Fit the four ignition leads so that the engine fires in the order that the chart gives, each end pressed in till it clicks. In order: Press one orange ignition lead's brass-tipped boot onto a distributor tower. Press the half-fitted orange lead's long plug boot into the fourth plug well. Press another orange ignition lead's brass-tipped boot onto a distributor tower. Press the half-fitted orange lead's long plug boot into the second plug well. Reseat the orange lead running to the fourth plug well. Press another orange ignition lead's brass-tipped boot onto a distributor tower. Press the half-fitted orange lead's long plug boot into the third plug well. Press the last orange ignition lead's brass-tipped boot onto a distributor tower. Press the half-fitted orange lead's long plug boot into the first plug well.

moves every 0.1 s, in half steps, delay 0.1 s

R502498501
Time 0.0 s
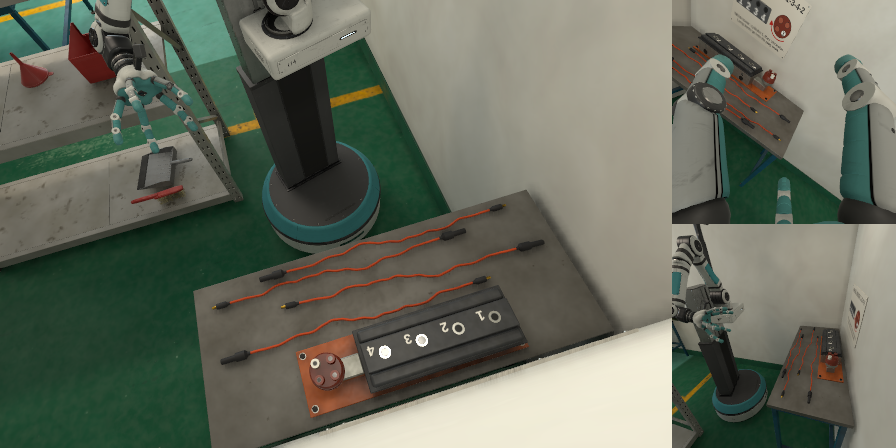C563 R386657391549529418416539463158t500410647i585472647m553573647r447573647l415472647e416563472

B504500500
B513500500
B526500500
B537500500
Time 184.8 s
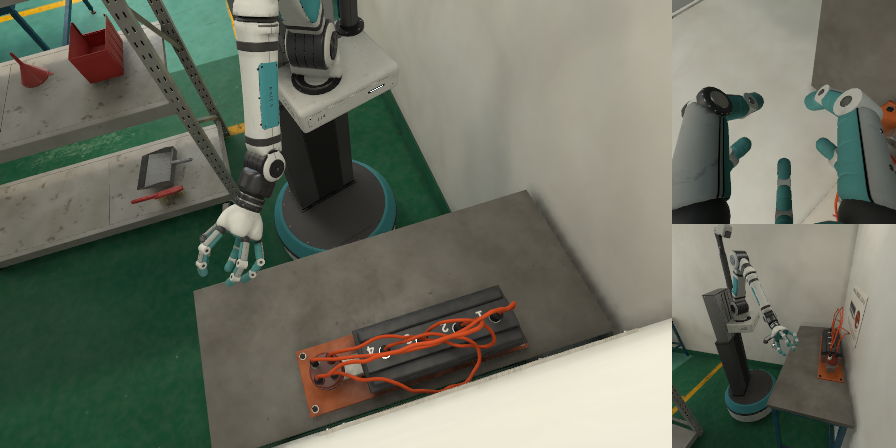C563 R420691315458545421589502454082t500451647i547485647m528540646r471540647l453484647e461583425

done
